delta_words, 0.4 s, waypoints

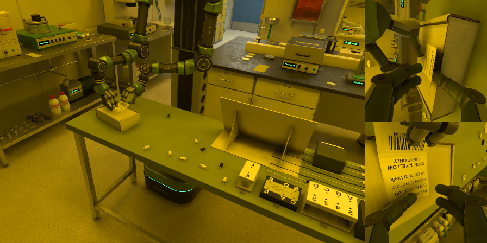R -367 662 1216, 51 77 -39, 62 -64 -46, 30, tips 0 -24 146, 12 23 147, -12 23 146. L -311 663 1291, -58 38 -72, 23 93 30, 15, tips 0 18 145, 12 -14 146, -12 -15 146. Base. Camera 1608, 2 52 85, 100 -4 0

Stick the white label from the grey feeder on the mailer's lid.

R right 1 down 4 away 1 tipaway 0 open 9t500491502i500500500m500500500 L left 2 down 2 near 4 tipaway 9 tipright 7 open 3t500502501i500499500m500499500 B500500500
